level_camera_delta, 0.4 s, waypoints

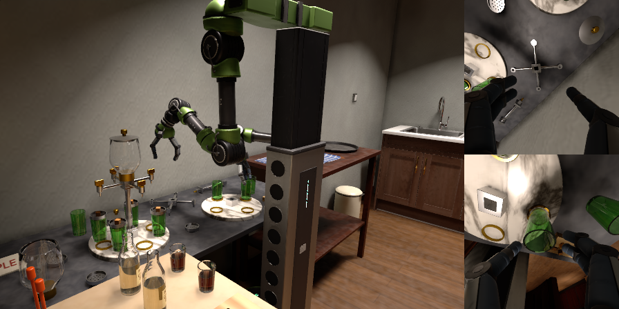R 78 484 1489, 30 95 -7, 26 -1 96, 64, tips 0 -41 146, 12 41 147, -12 40 147. L -297 352 1402, 0 100 0, -99 0 15, 79, tips 0 49 146, 12 -47 147, -12 -47 147. Base. Camera 608, 0 23 97, 100 -2 0

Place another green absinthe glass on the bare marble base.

R520479585497547498515t500492500i500507500m500508500 L500500500500500500501t500500500i500500500m500500500
